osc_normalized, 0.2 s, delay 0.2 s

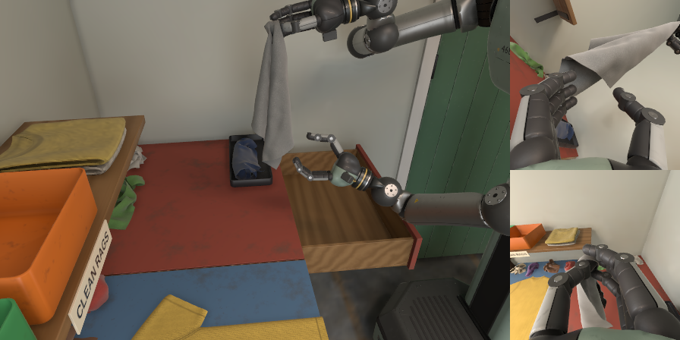R 681 -87 1322, 98 0 -18, 0 -100 0, 0, tips 0 -6 145, 23 -8 142, 0 8 149, -23 -2 144. L 610 -45 1019, 85 -37 38, -49 -28 82, 56, tips 0 37 145, 23 -36 147, 0 -36 147, -23 -36 147. Base. Camera 797 797 1511, -5 -84 -54, -100 8 -3

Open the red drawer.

[0.003, 0.029, 0.050, -0.005, -0.011, -0.015, 1.00, 0.000, 0.000, 0.000, 0.000, 0.000, 0.000, 0.000, 0.000, 0.000, 0.000, 0.000, 0.000, -0.021, -0.077, 0.010, -0.141, -0.055, -0.018, 0.06, 0.000, 0.000, 0.000, 0.000, 0.000, 0.000, 0.000, -0.010, 0.000, 0.000, 0.000, 0.000, 0.000, 0.000, 0.000]
